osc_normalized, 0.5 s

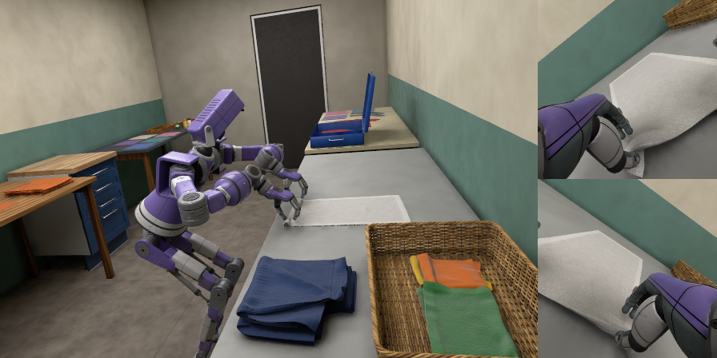R 517 -180 38, 15 4 -99, 99 0 15, 29, tips 15 25 124, 21 69 125, 4 69 125, -13 70 122. L 516 44 38, 16 0 -99, -99 0 -16, 29, tips 15 -25 124, 21 -69 125, 4 -69 125, -13 -69 121. Base. Camera 796 -1552 608, -23 93 -28, 97 21 -12

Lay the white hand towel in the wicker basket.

[-0.004, 0.011, 0.223, -0.001, 0.040, -0.001, 0.08, -0.001, -0.036, 0.000, 0.000, 0.036, 0.000, 0.000, 0.038, 0.000, 0.000, 0.036, 0.000, -0.005, -0.010, 0.221, -0.002, 0.029, 0.000, 0.07, -0.001, 0.037, 0.000, 0.000, -0.038, 0.000, 0.000, -0.036, 0.000, 0.000, -0.039, 0.000, 0.000, 0.000, 0.000]
